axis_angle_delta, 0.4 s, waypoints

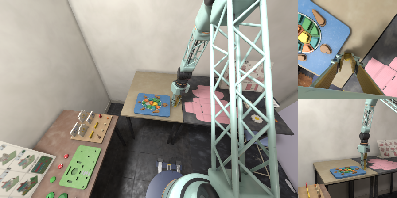R 710 59 794, 0 0 -100, 43 -90 0, 27. Base. Camera 57 220 1582, 65 9 -76, 14 -99 0

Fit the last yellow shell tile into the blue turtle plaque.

position: 0.0 0.3 1.7; rotation: 0.00 0.00 -1.00 1.0; gripper: 2.5
base: 0.0 0.0 0.0
